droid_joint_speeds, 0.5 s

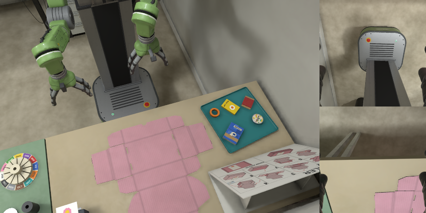R joints 8 -37 71 83 110 160 12, 390 -242 953, 0 0 -100, 0 100 0, 126, tips 18 -74 147, 18 74 147, -18 74 147, -18 -74 147. L joints -19 -47 96 69 107 163 -144, 377 94 1012, 0 0 -100, 0 -100 0, 126, tips 18 74 147, 18 -74 147, -18 -74 147, -18 74 147. Torso joints 767. Base. Camera 1007 -65 1826, -46 15 -88, 31 95 1

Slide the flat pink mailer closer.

[-0.14, 0.39, -0.17, -0.18, 0.33, -0.34, 0.47, 0.00, 0.000, 0.000, 0.000, 0.000, 0.000, 0.000, 0.000, 0.000, 0.000, 0.000, 0.000, 0.000, 0.17, 0.55, -0.42, -0.05, 0.19, -0.24, 1.15, 0.00, 0.000, 0.000, 0.000, 0.000, 0.000, 0.000, 0.000, 0.000, 0.000, 0.000, 0.000, 0.000, -0.002, 0.000, 0.001, 0.001]
